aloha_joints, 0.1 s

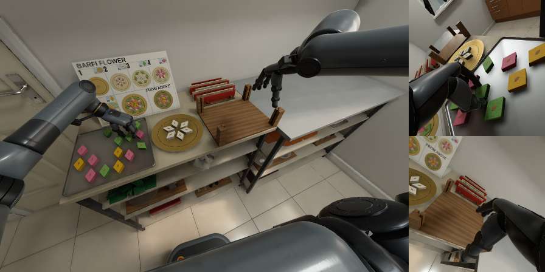R joints 24 134 -18 131 106 -41 39, 498 -346 229, 0 0 -100, 100 0 0, 96, tips 17 -13 122, 29 106 123, 6 107 125, -18 107 121. L joints 59 48 -43 68 105 -87 -74, 631 212 25, 0 0 -100, 17 99 0, 16, tips 17 -23 124, 25 -67 126, 6 -43 74, -13 -40 67. Torso joints 584. Camera 126 -20 497, 65 -17 -74, -25 -97 0
[1.022, 0.841, -0.756, 1.183, 1.835, -1.522, -1.299, 0.17, 0.017, -0.023, 0.124, 0.025, -0.067, 0.126, 0.006, -0.043, 0.074, -0.013, -0.040, 0.067, 0.425, 2.340, -0.317, 2.287, 1.857, -0.710, 0.678, 1.00, 0.017, -0.013, 0.122, 0.029, 0.106, 0.123, 0.006, 0.107, 0.125, -0.018, 0.107, 0.121, 0.584]

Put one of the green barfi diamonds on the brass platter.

[1.033, 0.853, -0.746, 1.201, 1.841, -1.538, -1.277, 0.01, 0.018, -0.030, 0.123, 0.025, -0.060, 0.124, 0.006, -0.043, 0.071, -0.013, -0.040, 0.064, 0.427, 2.342, -0.319, 2.288, 1.859, -0.709, 0.678, 1.00, 0.017, -0.013, 0.122, 0.029, 0.106, 0.124, 0.006, 0.107, 0.125, -0.018, 0.107, 0.121, 0.584]
